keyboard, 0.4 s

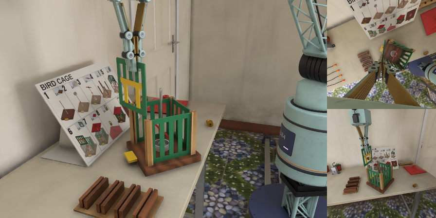R -83 138 691, 0 100 -1, 76 1 65, 2. Base. Camera 475, 0 37 93, 100 1 0

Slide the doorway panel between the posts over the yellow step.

> d9 f7 w27 e13 x2
